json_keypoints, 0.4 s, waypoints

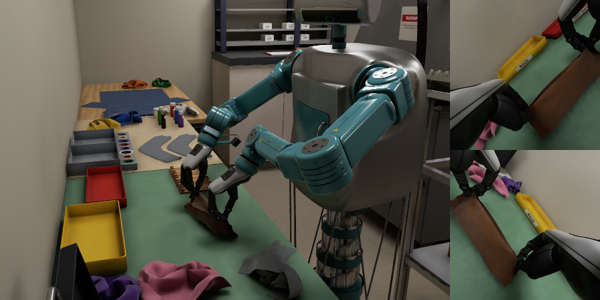R 449 -104 65, -3 -1 -100, 93 37 -3, 0, tips 18 46 122, 24 56 126, 4 50 123. L 418 97 68, -3 0 -100, -100 -1 3, 0, tips 16 -44 122, 17 -58 125, 4 -52 123. Base. Camera 712 1114 589, -27 -91 -31, -96 28 0
{"right": {"points": [452.2, -103.3, 185.1, 439.8, -108.1, 65.5, 458.4, -100.7, 64.9], "thumb": [18.4, 46.0, 121.7], "index": [24.5, 56.3, 125.5], "middle": [4.5, 49.6, 122.6]}, "left": {"points": [422.3, 96.8, 187.5, 408.4, 96.9, 67.8, 428.4, 97.0, 67.2], "thumb": [16.5, -43.7, 121.9], "index": [17.0, -58.1, 125.2], "middle": [4.3, -52.1, 122.7]}, "base": [0.0, 0.0, 0.000]}

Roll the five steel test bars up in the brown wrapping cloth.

{"right": {"points": [469.3, -100.4, 161.0, 457.3, -105.3, 41.3, 475.8, -97.7, 40.8], "thumb": [19.3, 68.9, 109.5], "index": [19.1, 34.9, 115.5], "middle": [4.4, 45.7, 119.6]}, "left": {"points": [432.8, 98.8, 174.3, 419.8, 98.5, 54.5, 439.8, 98.7, 54.0], "thumb": [18.9, -66.6, 109.8], "index": [19.9, -36.6, 115.6], "middle": [4.7, -46.9, 119.9]}, "base": [-0.2, 0.0, 0.000]}
